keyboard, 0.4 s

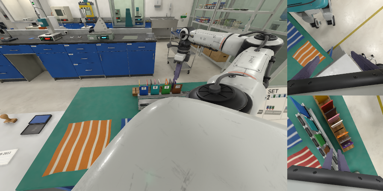R 226 369 602, 0 100 0, 54 0 84, 18. L -377 212 -79, 0 100 0, -47 0 -88, 128. Base. Head -62 42. Camera 550, 0 67 74, 100 0 0

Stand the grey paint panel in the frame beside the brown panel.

R> a3 w19 e16
